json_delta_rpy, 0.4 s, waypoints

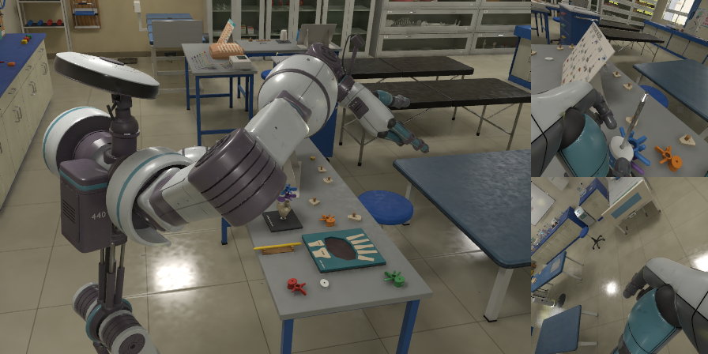R 430 -592 820, 86 -37 -35, -50 -74 -46, 81, tips 21 -13 152, 22 124 154, 9 55 93. L 845 195 198, 41 -57 -72, -79 -62 4, 31, tips 24 -23 135, 24 -94 137, 9 -54 93. Base. Camera -526 -1087 1210, 63 63 -46, 72 -69 3

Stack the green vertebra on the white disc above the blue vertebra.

{"right": {"position": {"x": 44.8, "y": 27.3, "z": -1.0}, "rotation": {"roll": 12.5, "pitch": -6.3, "yaw": 0.6}, "grip": 0.48, "thumb": {"thumb_x": 0.2, "thumb_y": 16.5, "thumb_z": 0.9}, "index": {"index_x": 0.1, "index_y": -20.1, "index_z": -0.9}, "middle": {"middle_x": 0.0, "middle_y": 0.0, "middle_z": -0.1}}, "left": {"position": {"x": -4.9, "y": 5.9, "z": 1.8}, "thumb": {"thumb_x": 0.4, "thumb_y": 0.3, "thumb_z": 0.0}, "index": {"index_x": -0.1, "index_y": 0.1, "index_z": -0.7}, "middle": {"middle_x": 0.0, "middle_y": 0.0, "middle_z": 0.1}}, "base": {"forward": -0.1, "left": 0.0, "turn_left": 0.0}}
